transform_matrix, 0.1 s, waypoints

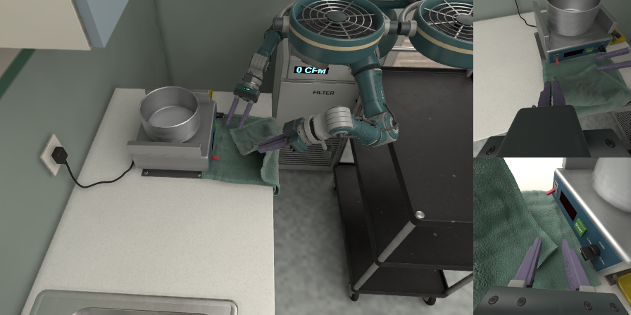R 392 264 949, 34 75 -57, 92 -39 4, 36. L 298 472 1081, 72 -18 -67, -20 -98 5, 3. Camera 338 1072 1796, 4 -62 -79, -100 -5 0
right matrix: 0.194 0.921 0.337 0.392 0.541 -0.387 0.746 0.264 0.818 0.038 -0.574 0.949; gripper: 0.036
left matrix: 0.667 -0.202 0.717 0.298 -0.099 -0.978 -0.183 0.472 0.739 0.051 -0.672 1.081; gripper: 0.003

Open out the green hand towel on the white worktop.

right matrix: 0.194 0.921 0.338 0.397 0.541 -0.388 0.746 0.268 0.818 0.038 -0.573 0.932
left matrix: 0.667 -0.202 0.717 0.299 -0.100 -0.978 -0.183 0.472 0.739 0.051 -0.672 1.082; gripper: 0.006
